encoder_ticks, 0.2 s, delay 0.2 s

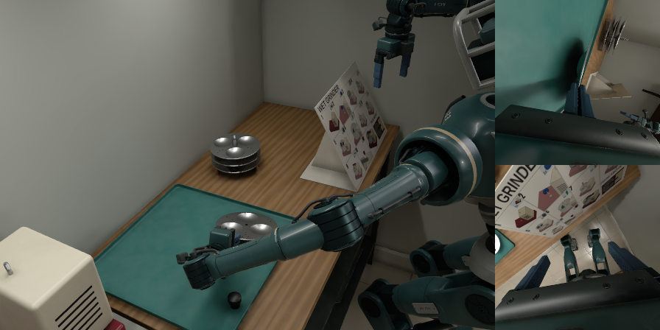R joints 136 17 -96 91 -45 97 -105, 352 -16 326, 0 0 -100, 0 -100 0, 110. L joints 31 96 -70 58 2 87 -30, 335 579 61, 51 -76 -40, 23 -33 91, 3. Torso joints 253. Base. Camera -335 999 809, 68 -48 -55, -60 -80 -5
3600,2237,953,3086,1531,3148,851,110,2395,3140,1256,2711,2072,3035,1704,3,253,0,0,2048

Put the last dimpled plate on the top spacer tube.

3599,2237,953,3085,1530,3148,851,110,2430,3198,1366,2796,2032,3006,1839,0,252,0,0,2048
